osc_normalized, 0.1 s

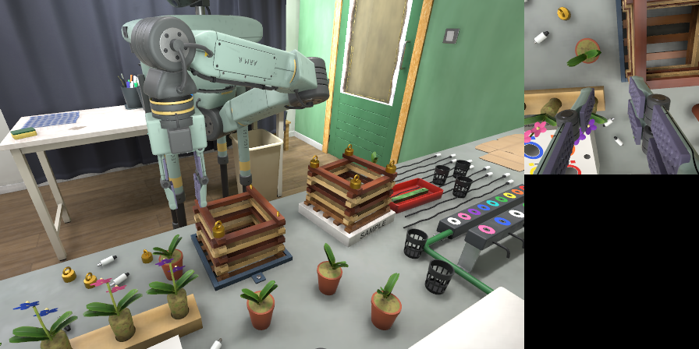R 643 -212 203, 0 0 -100, 10 99 0, 36. Base. Camera 1097 -297 471, -79 41 -46, 47 88 -1

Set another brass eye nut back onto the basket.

[-0.075, -0.136, -0.046, -0.001, 0.000, 0.205, 0.40, 0.000, 0.000, 0.000]
